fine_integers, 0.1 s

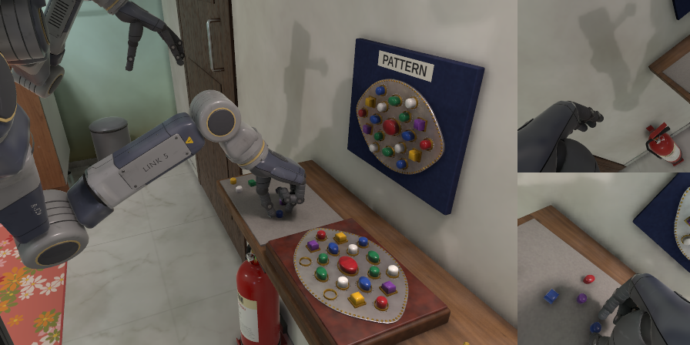R 477 -48 19, 0 0 -100, 100 0 0, 9, tips 15 30 125, 15 64 125, 7 43 75, -10 40 66, -21 40 60. L 334 341 232, 0 0 -100, -100 0 0, 96, tips 15 12 123, 21 -106 124, 4 -106 125, -13 -107 122, -28 -104 102. Base. Camera 227 -611 424, 31 83 -47, 93 -37 -4
47745,-4793,1884,-22237,-22190,60,887,1492,2989,12461,1512,6414,12540,663,4338,7453,-955,3980,6632,-2102,3951,5969,33368,34094,23186,-22207,22208,56,9600,1503,1200,12308,2110,-10566,12423,400,-10620,12530,-1254,-10691,12154,-2815,-10437,10222,0,0,0

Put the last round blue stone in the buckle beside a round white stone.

47710,-4726,1476,-22234,-22211,-62,889,1488,2999,12459,1488,6410,12553,657,4334,7459,-957,3983,6568,-2131,3954,5929,33374,34100,23174,-22209,22209,67,9600,1503,1200,12308,2110,-10566,12423,400,-10620,12530,-1254,-10691,12154,-2815,-10437,10222,8,0,-1
